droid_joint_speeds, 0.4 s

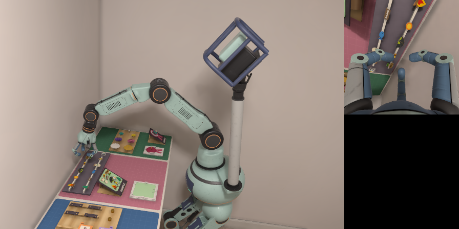R joints 5 36 75 -1 49 16, 623 -65 129, 19 -5 -98, 92 -34 19, 36, tips 0 -26 133, 23 13 132, -23 13 132. Torso joints 237. Base. Camera 495 1226 1004, -22 -88 -43, -98 19 11

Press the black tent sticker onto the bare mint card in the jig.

[0.00, -0.01, -0.05, 0.00, 0.03, 0.00, 0.74, 0.000, 0.000, 0.000, 0.000, 0.000, 0.000, 0.000, 0.000, 0.000, -0.089, 0.000, 0.000, 0.000]
